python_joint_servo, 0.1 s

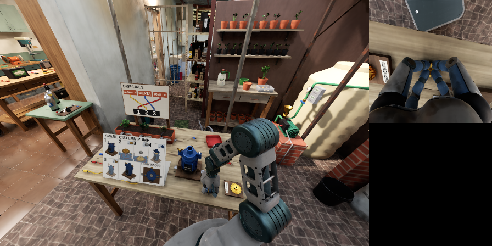R joints 80 -88 20 141 0 19 -18, 335 -130 18, 0 0 -100, 90 43 0, 11, tips 0 -15 157, 16 0 157, 0 14 157, -14 0 157. Torso joints 575. Base. Camera 23 134 783, 77 -27 -58, -33 -94 0
arm.servo_j([1.404, -1.540, 0.356, 2.463, 0.001, 0.324, -0.311])
arm.gripper.move(0.011)
arm.move_thumb(0.000, -0.015, 0.157)
arm.move_index(0.016, 0.000, 0.157)
arm.move_middle(0.000, 0.014, 0.157)
arm.move_ring(-0.014, 0.000, 0.157)
torso.move(0.575)
base.move(0.000, 0.000, 0.000)

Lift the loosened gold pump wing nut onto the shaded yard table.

arm.servo_j([1.404, -1.540, 0.358, 2.463, 0.002, 0.323, -0.313])
arm.gripper.move(0.000)
arm.move_thumb(0.000, -0.013, 0.156)
arm.move_index(0.013, 0.000, 0.156)
arm.move_middle(0.001, 0.011, 0.156)
arm.move_ring(-0.011, 0.000, 0.156)
